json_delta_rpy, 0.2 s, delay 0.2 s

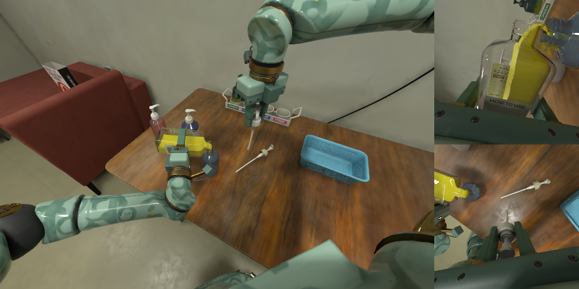R 453 -240 280, -1 0 -100, 15 -99 0, 29. L 554 -48 164, 96 -29 2, 3 4 -100, 72. Base. Head -20 48. Camera 168 -27 556, 63 -23 -74, -34 -94 0

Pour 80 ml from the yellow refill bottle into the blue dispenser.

{"right": {"grip": 0.21}, "left": {"grip": 0.60}}
